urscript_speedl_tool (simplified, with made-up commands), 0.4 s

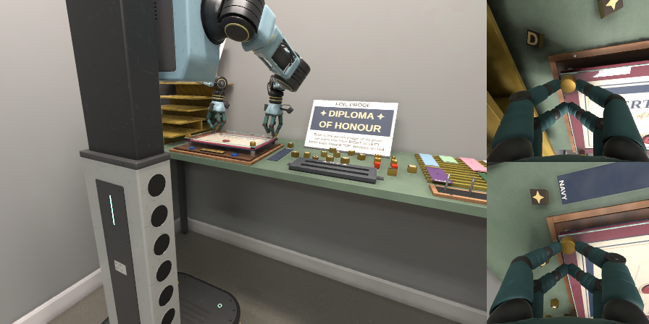R 138 202 1176, -7 100 5, -60 0 -80, 15, tips 18 -15 130, 19 16 131, -19 5 127, -19 -5 127. L -144 205 1302, -11 99 0, 79 9 -61, 15, tips 19 16 129, 19 -16 130, -19 -5 126, -19 5 126. Base. Camera 1074, 0 29 96, 100 -2 0

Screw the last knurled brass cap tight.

right: speedl(in_tool([0.003, -0.020, 0.000, 0.09, -0.02, 1.05]), a=5)
right: rq_move(254)
right: set_thumb([0.000, 0.000, 0.000])
right: set_index([0.000, 0.000, 0.000])
right: set_middle([0.000, 0.000, 0.000])
right: set_ring([0.000, 0.000, 0.000])
left: speedl(in_tool([0.000, -0.006, 0.002, 0.04, 0.00, 0.43]), a=5)
left: rq_move(255)
left: set_thumb([0.000, 0.000, 0.000])
left: set_index([0.000, 0.000, 0.000])
left: set_middle([0.000, 0.000, 0.000])
left: set_ring([0.000, 0.000, 0.000])
set_base([0.000, 0.000, 0.000])
